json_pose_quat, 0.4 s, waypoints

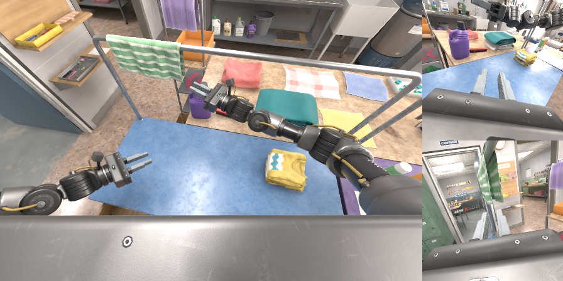R 635 65 1197, 48 87 12, 88 -48 0, 19. L 377 241 1084, 56 -79 -26, -82 -57 -3, 24. Base. Head 0 58. Camera 119 0 1624, 53 0 -85, 0 -100 0
{"right": {"position": [0.635, 0.065, 1.197], "rotation": [0.380, -0.569, -0.338, -0.646], "gripper": 0.019}, "left": {"position": [0.377, 0.241, 1.084], "rotation": [0.272, 0.697, -0.377, 0.546], "gripper": 0.024}, "base": [0.000, 0.000, 0.000], "head": [-0.001, 1.013]}

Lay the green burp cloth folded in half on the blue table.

{"right": {"position": [0.650, 0.081, 1.200], "rotation": [0.382, -0.567, -0.330, -0.651]}, "left": {"position": [0.377, 0.246, 1.082], "rotation": [0.288, 0.677, -0.335, 0.588]}, "head": [0.000, 1.013]}
